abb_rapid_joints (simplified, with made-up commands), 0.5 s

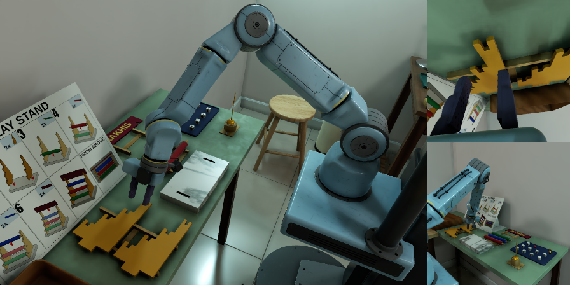R joints -4 53 39 100 -34 26 -40, 524 347 57, 3 41 -91, -100 8 0, 35. Torso joints 495. Base. Camera 174 840 711, 27 -75 -61, -91 -41 9
MoveAbsJ [-4.4,53.2,39.5,100.3,-34.3,25.7,-40.0], v10, fine, tool0;
g_MoveTo 35.0;
Set_torso [494.9];
Set_base [0.0,0.0,0.0];

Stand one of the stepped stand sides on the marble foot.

MoveAbsJ [-5.5,54.5,39.7,98.7,-34.7,25.8,-40.8], v30, fine, tool0;
Set_base [-0.2,0.1,0.0];
